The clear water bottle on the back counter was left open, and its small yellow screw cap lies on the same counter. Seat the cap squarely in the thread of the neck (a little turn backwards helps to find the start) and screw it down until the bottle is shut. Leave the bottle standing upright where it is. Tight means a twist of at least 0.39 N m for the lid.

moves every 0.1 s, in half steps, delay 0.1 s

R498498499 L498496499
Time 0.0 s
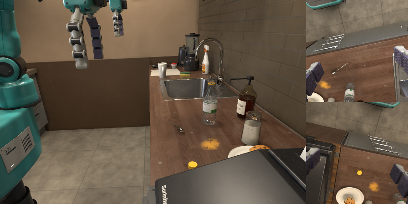C521 R467519358500600500498500600116e360447362 L462509490500600500498500600116e360448456

R498502499 L498502499
R498516499e504518501 L498516499e504518501
R498536499e504536499 L498536499e504536501
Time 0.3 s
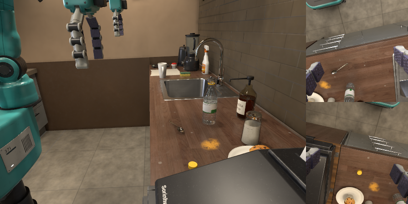C521 R467519358500600500498500600116e360447362 L462509490500600500498500600116e360448456

R498552500e504552499 L498552500e504552501
R498558500e504558499 L498558500e504558501
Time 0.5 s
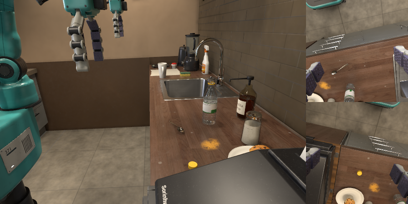C521 R467522358500600500498500600116e360449362 L462512490500600500498500600116e360449456

R498552500e504558499 L498552500e504558501
R498538499e502550500 L496538499e502550501
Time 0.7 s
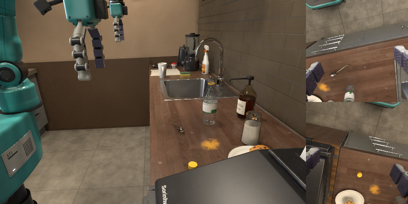C521 R467526358500600500498500600116e360453362 L462516490500600500498500600116e360454456

L496520499
hold
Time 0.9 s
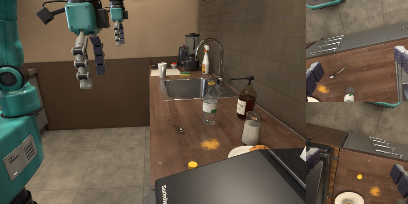C521 R467530358500600500498500600116e360458362 L462520491500600500498500600116e360458456

hold
hold
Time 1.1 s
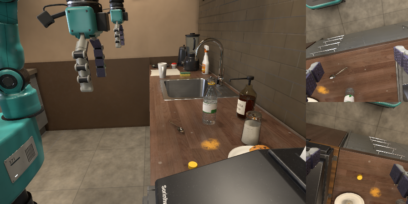C521 R467531358500600500498500600116e360459362 L462521490500600500498500600116e360460456

R497500497 L504506484500502498460
R498498490 L510516467499502494460
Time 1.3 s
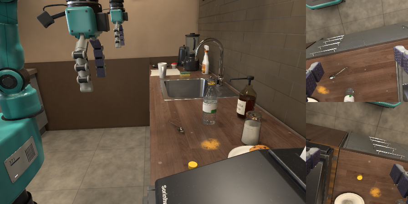C521 R467531358500600500498500600116e360459362 L462522490500600500498500600116e360460456

R497498480 L524536432499506488460
R498498468 L537554402497508480500
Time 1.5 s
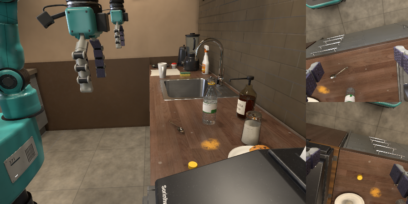C521 R467532357500600500498500600116e360459362 L463523489501600500499500600115e360460456

R498498461 L548566379496510476460
R498498459 L551572367496512474480
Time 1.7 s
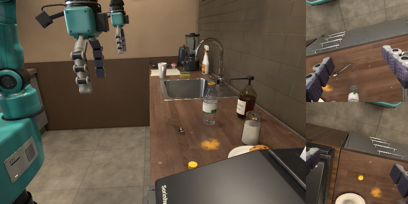C521 R467532355500600500498500600116e360460361 L466526483505600499501501600076e359460455

R498498459 L553574365494512475500
R498498459 L553576365494512475500
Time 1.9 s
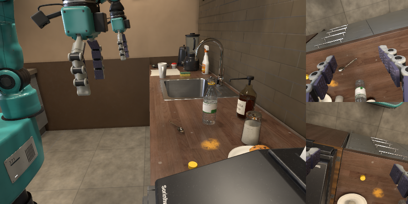C521 R467532352500600500498500600116e360460361 L470532473511599498504501600076e358459453

R498496459 L553576365493512473500
R498496459 L555576365493514473500
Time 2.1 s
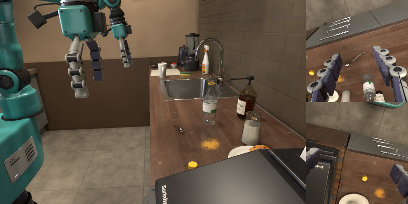C521 R467532349500600500498500600116e361460361 L474539462518598497507502600057e358459452

R498496459 L555576365493514473500
R497498457 L555578367493514473500
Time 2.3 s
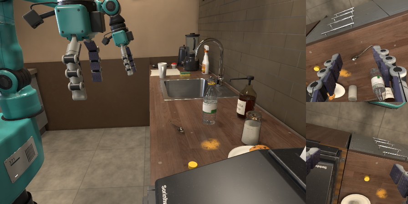C521 R467532346500600500498500600116e361460360 L479545452524597495510503599057e359460452

R498498459 L557578368494512475500
R498498459 L558580370494512475500
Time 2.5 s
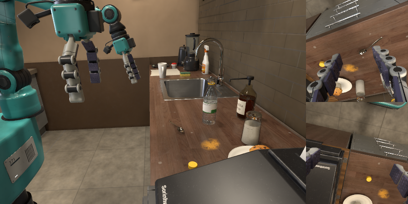C521 R467532343500600500498500600116e362460360 L483551441531595492514503599057e362460450

R498496459 L560580369494512475500
R498496459 L560582371493512473500
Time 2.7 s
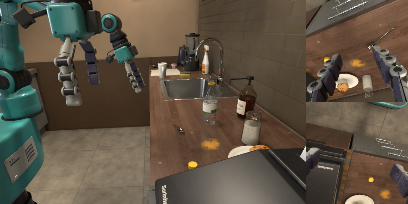C521 R467532339500600500498500600116e362460359 L488558431537592490518503598057e367461449

R498496459 L561582373493514473500
R498498459 L564584377493514473500
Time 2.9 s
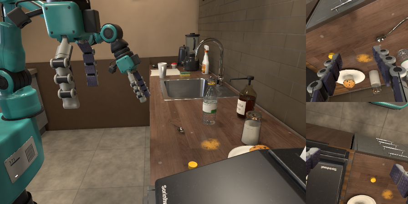C521 R467532336500600500498500600116e363460359 L493564421543590488521503598057e372463446

R498498459 L566584378494514475500
R498498461 L569586382494512475500
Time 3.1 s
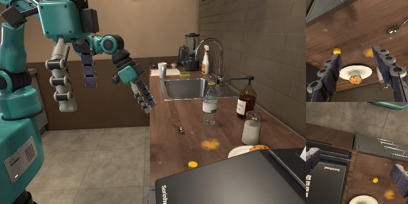C521 R467532333500600500498500600116e363460358 L498571411549586485525503597057e379466443

R498496461 L572590385494512475500
R497496462 L574592393496512474500
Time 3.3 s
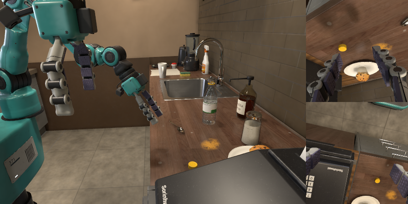C521 R467532329500600500498500600116e364460358 L504578402554582482528503596057e387470439

R497496464 L573590405496512476500
R498496468 L569582423495510479500
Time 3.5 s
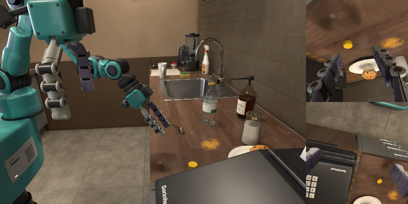C521 R468532326500600501498499600116e365460357 L509585393559578479531502595057e395475434

R498496476 L557566447496508483500
R496496484 L542546469497506488500
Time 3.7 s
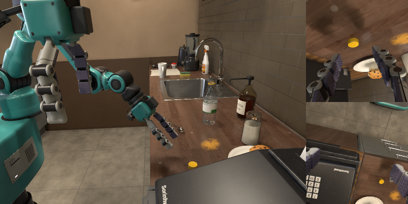C521 R468532323500600501498499600116e365461356 L515592386563574477534501594057e402482429

R496496493 L523526486
L511510495499502496500
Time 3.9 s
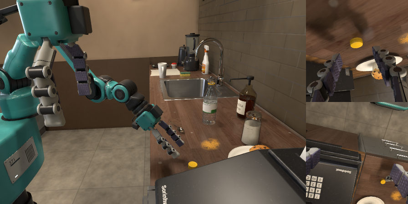C521 R468532321500600501498499600116e366461356 L519597382565572475536500593057e406487427

hold
hold
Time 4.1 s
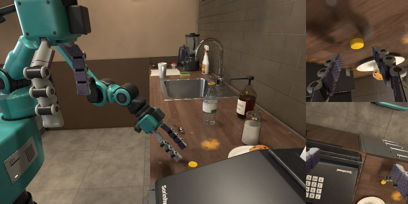C521 R467532321500600500498500600116e366461356 L521598382566571474537500593057e407489427

hold
hold
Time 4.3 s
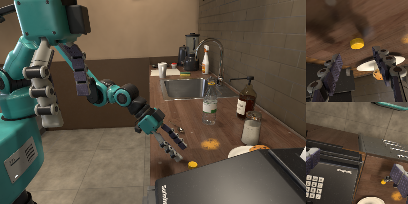C521 R467532321500600500498500600116e366461356 L521599381566571474537500593057e408489426

hold
hold
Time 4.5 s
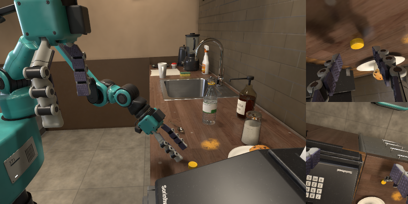C521 R468532321500600500498500600116e366461356 L521599381566571474537500593057e408489426

R497494505 L497496503
R495492505 L497494503
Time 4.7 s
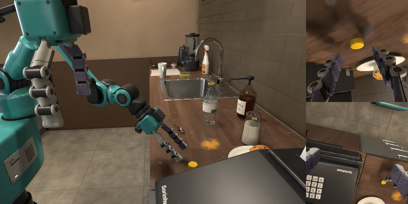C521 R468532321500600500498500600116e366461356 L521599382566571474537500593057e408489426

L495492503
hold
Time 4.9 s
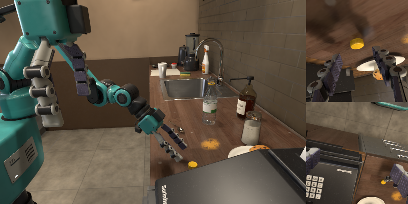C521 R467531321500600500498500600116e366461356 L521599382566571474537500593057e408489426

L497494503
hold
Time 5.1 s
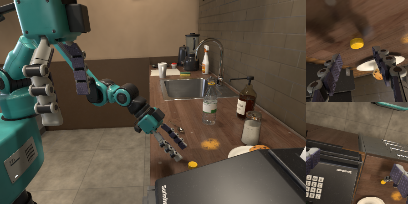C521 R467531321500600500498500600116e365461356 L521598382566571474537500593057e407488427

hold
L508504498
